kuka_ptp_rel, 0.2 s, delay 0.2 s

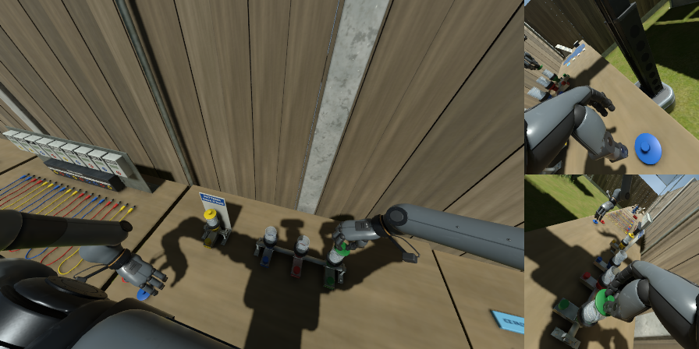R joints 71 75 -95 113 119 -35 -61, 469 -169 222, 0 0 -100, 0 100 0, 7, tips 16 36 123, 25 61 124, 6 59 124, -13 55 120. L joints 9 97 -71 96 149 -46 -138, 193 475 84, 0 2 -100, 7 100 2, 67, tips 17 -5 124, 27 -88 125, 6 -89 125, -16 -88 121. Torso joints 872. Base. Camera 130 25 812, 70 21 -68, 29 -96 0

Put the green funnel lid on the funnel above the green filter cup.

R: PTP_REL {A1 -0.05, A2 -0.24, A3 0.07, A4 -0.35, A5 0.12, A6 -0.11, A7 -0.12}
R: GRIP(0.0)
L: PTP_REL {A1 -0.68, A2 -1.83, A3 0.43, A4 -3.47, A5 0.67, A6 -0.85, A7 -0.86}
